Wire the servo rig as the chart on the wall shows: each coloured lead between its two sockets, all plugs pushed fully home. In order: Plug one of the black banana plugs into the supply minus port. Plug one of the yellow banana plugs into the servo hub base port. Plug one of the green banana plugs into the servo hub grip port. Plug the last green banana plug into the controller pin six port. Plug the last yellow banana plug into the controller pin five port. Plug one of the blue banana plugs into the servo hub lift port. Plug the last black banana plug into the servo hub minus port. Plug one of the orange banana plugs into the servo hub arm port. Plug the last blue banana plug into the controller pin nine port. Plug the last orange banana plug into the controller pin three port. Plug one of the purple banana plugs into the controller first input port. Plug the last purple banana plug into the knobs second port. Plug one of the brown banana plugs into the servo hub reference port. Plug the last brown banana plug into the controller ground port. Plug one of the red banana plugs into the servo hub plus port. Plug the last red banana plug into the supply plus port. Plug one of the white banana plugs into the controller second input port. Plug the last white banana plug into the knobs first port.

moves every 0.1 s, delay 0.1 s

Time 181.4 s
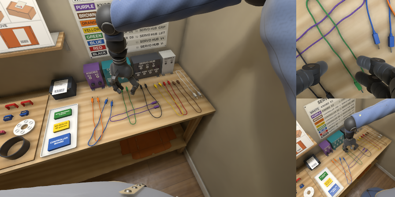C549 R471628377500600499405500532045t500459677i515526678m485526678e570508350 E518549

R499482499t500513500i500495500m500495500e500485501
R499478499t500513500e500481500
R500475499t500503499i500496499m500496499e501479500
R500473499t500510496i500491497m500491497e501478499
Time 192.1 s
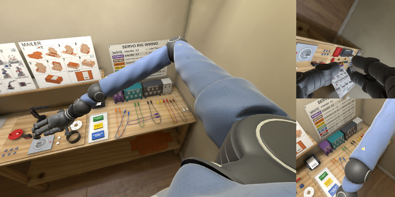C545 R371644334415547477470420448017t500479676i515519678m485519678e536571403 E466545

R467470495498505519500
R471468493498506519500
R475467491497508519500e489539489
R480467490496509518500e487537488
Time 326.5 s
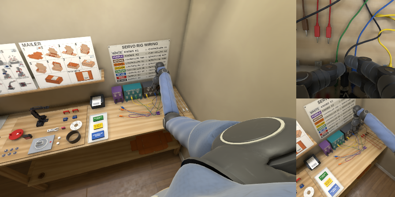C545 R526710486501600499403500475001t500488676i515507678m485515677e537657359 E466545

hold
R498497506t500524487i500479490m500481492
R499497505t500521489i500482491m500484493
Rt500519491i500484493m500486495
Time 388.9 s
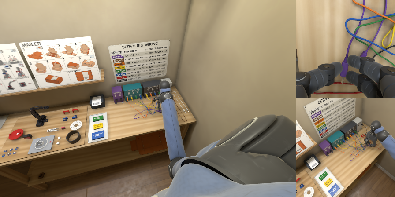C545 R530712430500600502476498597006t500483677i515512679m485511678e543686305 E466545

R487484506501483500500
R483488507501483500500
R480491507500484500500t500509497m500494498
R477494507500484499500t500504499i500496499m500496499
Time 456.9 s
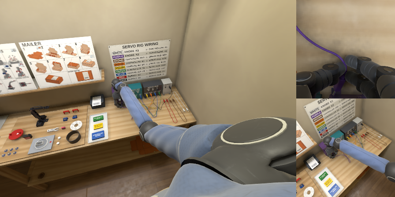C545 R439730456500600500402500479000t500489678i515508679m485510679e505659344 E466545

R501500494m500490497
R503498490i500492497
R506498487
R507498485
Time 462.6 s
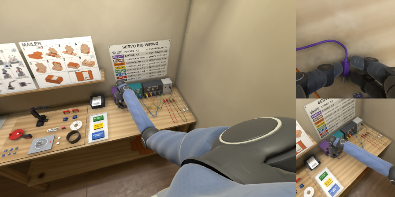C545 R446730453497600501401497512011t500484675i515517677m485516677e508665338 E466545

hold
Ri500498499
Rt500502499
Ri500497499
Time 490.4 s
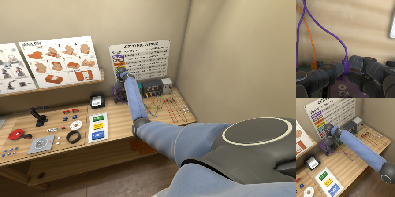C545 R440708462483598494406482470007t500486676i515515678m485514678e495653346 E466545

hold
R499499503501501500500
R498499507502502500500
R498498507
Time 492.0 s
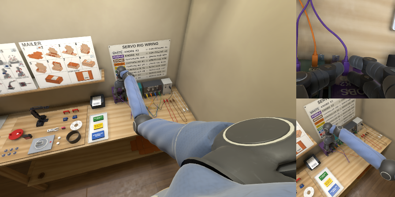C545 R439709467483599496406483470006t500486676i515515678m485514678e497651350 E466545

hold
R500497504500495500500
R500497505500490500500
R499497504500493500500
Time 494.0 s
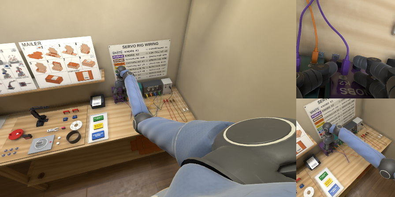C545 R439709467484599494409483461027t500474677i515522678m485526678e497649351 E466545

R500499494501504496500t500506498i500495499m500495498
R499500489502508491500t500514495i500489496m500488496
R500501486503510489500t500522491i500483494m500483494
R501501487503509490500t500524489i500481492m500481493
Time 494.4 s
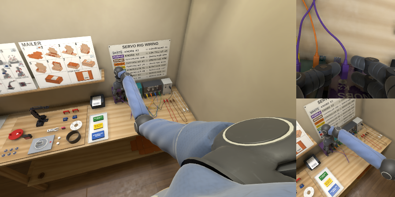C545 R439709464492600498405492469011t500483674i515515676m485518676e498651350 E466545

R500500492501505494500t500494503i500505502m500504502
Rt500486507i500508506m500508504
R501502498i500506506
R501502498t500492503m500507503
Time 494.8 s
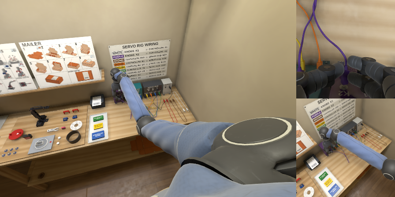C545 R439709462500600500403500475010t500483675i515514677m485518677e501654349 E466545

R500499499i500496500
Ri500494500
Ri500494500
Ri500495500
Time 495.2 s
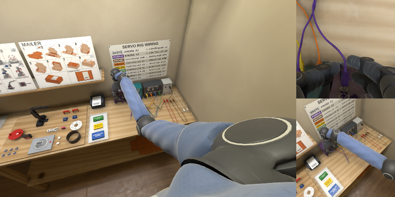C545 R440710462500600500403500475015t500478676i515510678m485521678e501654349 E466545

Ri500494499
R499498500t500505499i500495498m500496499
R499497502t500516494i500488494m500487496
R499497503t500504500i500496499m500495500
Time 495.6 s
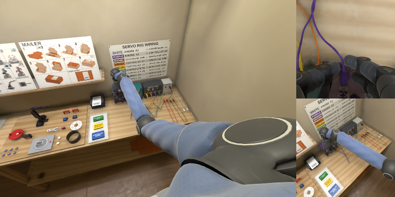C545 R439710462500600499403500475010t500480676i515506678m485520678e501653349 E466545

R499497503t500497501i500501501m500497501
R498496504501500500500t500504499i500497499m500499500
R498497504t500517493i500486493m500489495
R498498503t500525489i500480490m500483493
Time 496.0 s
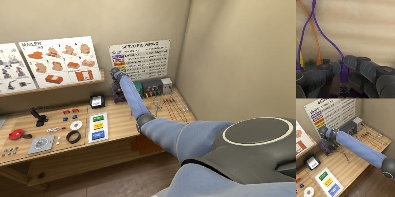C545 R439710464500600500403500475006t500481676i515506678m485515677e501652351 E466545

Rt500526487i500479489m500482492
Rt500526486i500478488m500482492
Rt500526486
Rt500526487
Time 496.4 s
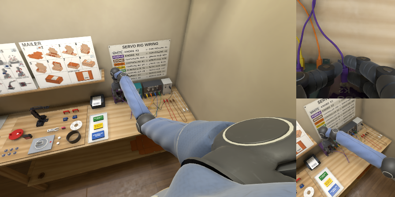C545 R439710464500600499403500475003t500484675i515505678m485513677e501651352 E466545

hold
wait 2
R500497500
R500498498t500521490i500484491m500486494
Rt500508497i500499497m500496498
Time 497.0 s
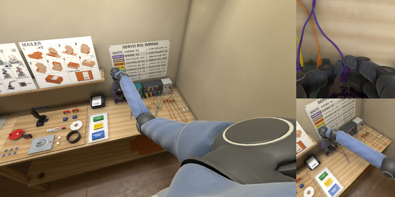C545 R439710464500600500403500475003t500484675i515505678m485514677e501652352 E466545

Rt500497501i500512500m500504501
R500498497t500495501i500514500m500506501
R501498496t500494501i500513500m500506501
R501498493i500507501
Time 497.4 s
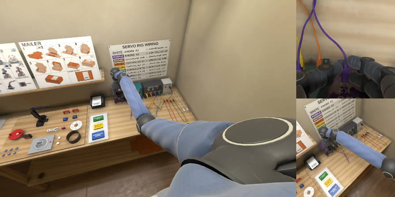C545 R439710464500600500403500475011t500482676i515514678m485517677e501652350 E466545

R501499492t500498500i500502500m500501500
R501500494
Rt500501500i500499500m500499500
hold
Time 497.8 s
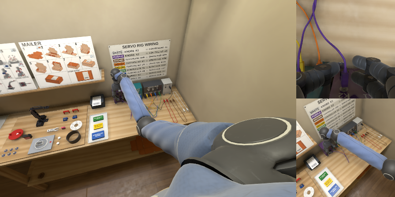C545 R440710462500600500403500475020t500478676i515521678m485520678e501654348 E466545

Rt500504500i500496500m500496500
R500498498t500504500i500495500m500495500
Rt500504500i500495500
Rt500504500i500495500m500495500
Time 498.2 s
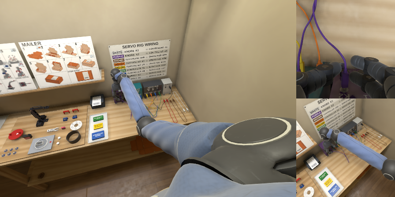C545 R440710461500600500403500475012t500482676i515517678m485517678e501654348 E466545

Rt500504500i500495500m500495500
Rt500504500i500495500m500495500
Rt500501500i500495500m500501500
Rt500499500i500495500
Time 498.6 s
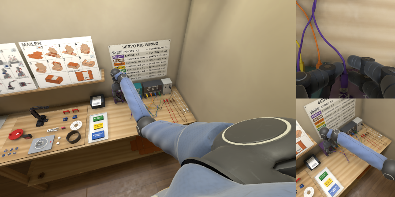C545 R440710461500600500403500475005t500485677i515511678m485514679e501654348 E466545

Ri500495500
Ri500495500
Ri500494500
Rt500506498i500496498m500495498
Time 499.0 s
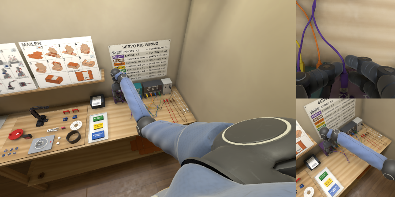C545 R440710461500600500403500475005t500484677i515507679m485515678e501654348 E466545

Rt500517493i500488494m500486495
Rt500527487i500481489m500479491
Rt500528485i500479488m500479490
Rm500479490
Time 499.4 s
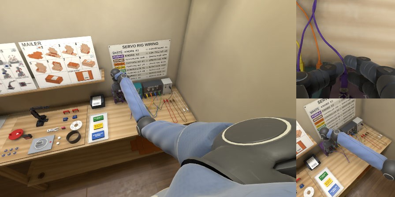C545 R440710461500600500403500475000t500487676i515505678m485513677e501654348 E466545

hold
hold
R500499500
R499498501
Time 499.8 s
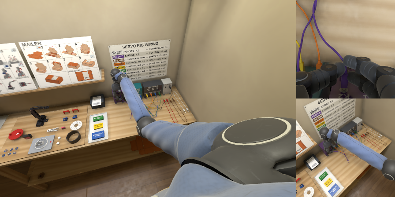C545 R440710462500600500403500475000t500488675i515505677m485513677e501654348 E466545

hold
R499497502
R499497503i500480490
R499497504
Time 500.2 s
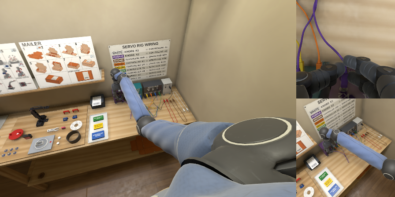C545 R439710462500600500403500475000t500488675i515504677m485513677e501654349 E466545

R498497505
R498496506
R498496506
R498496504
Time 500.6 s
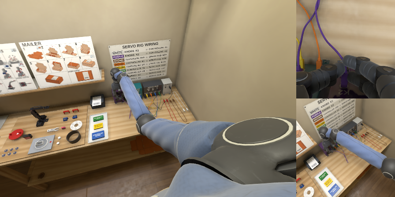C545 R439710464500600499403500475000t500488676i515504677m485513677e501652351 E466545

R498496504
hold
hold
R500497500
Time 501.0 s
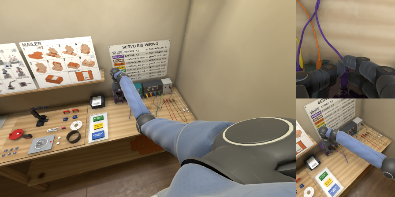C545 R439710464500600499403500475000t500488676i515504677m485513677e500652352 E466545

R501498497i500481490m500479491
Rt500518491i500489494m500485494
Rt500503497i500504498m500497498
Rt500492501i500514501m500506501
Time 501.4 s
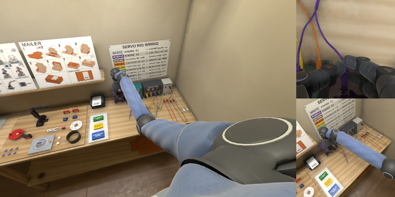C545 R439710463500600500403500475000t500488676i515505677m485513677e501653350 E466545

Rt500491501i500516501m500507500
Rt500490502i500515502m500507501
R499498499t500495501i500507501m500504500
Rt500499500i500501500m500501500
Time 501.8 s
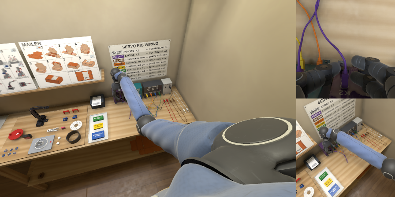C545 R439710463500600500403500475019t500478677i515521678m485520678e501653350 E466545

hold
Rm500499500
hold
R500498498i500499500
R500496497
R502486494
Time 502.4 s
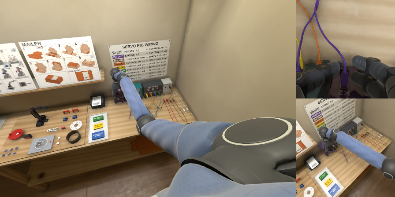C545 R439710463500600500403500475019t500478676i515520678m485520678e501653350 E466545

R506476492
R520477495
R535484500
R546492505499499500500
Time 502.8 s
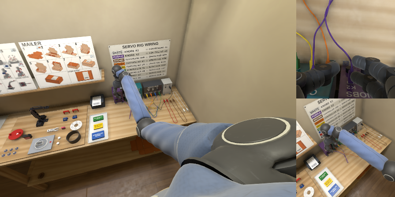C545 R446702461500600501403500475019t500478676i515520678m485520678e501655347 E466545

R549498507
R550500508500499499500
R550499508e524506504
R550499507500499499500
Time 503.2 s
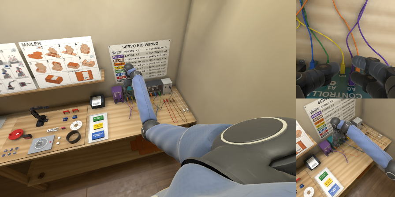C545 R467701465499600500404499473019t500478676i515520678m485520678e508659346 E466545

R550499507
R550498508
R550499507500499499500
R550500507
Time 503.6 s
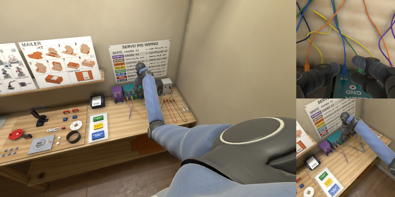C545 R490701469499600500404499472019t500478676i515520678m485520678e516662346 E466545

R550500507
R549499508500499499500
R550498508
R550498507500499500500
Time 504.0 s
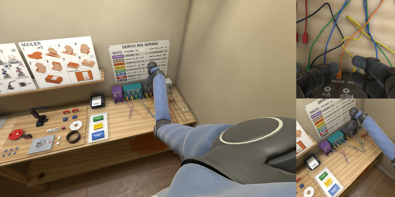C545 R512702473500600500404500471019t500478676i515520678m485520678e524662348 E466545

R550499507
R549499507
R550498508501499499500
R550498508
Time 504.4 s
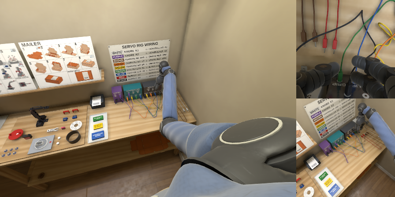C545 R535702477499600500405499470019t500478676i515520678m485520678e533661351 E466545

R547499507
R537499504500499499500
R526497503
R513498500
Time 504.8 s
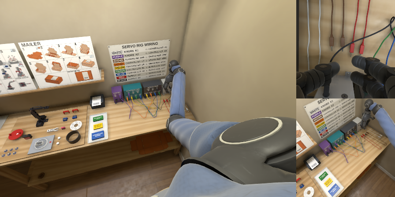C545 R553702480500600500405500469019t500478676i515520678m485520678e542659355 E466545

hold
hold
hold
R506500488500498500500t500504500i500497500m500497500
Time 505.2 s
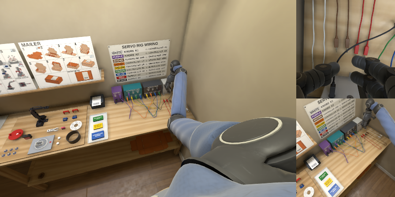C545 R555702481500600500405500469019t500478676i515520678m485520678e544659355 E466545

R512502476500496500500t500502500i500498500m500499500
R514507470500495500500t500502500i500497500m500497500
R512512472500494500500t500502500
R508520482t500505498i500496499m500496499
